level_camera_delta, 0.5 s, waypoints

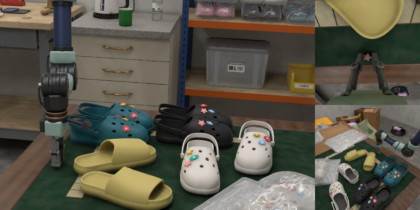R -277 684 1432, 0 100 0, -14 0 -99, 24. Camera 705, 1 33 94, 100 -3 0

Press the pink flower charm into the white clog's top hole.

R499498500500500500502
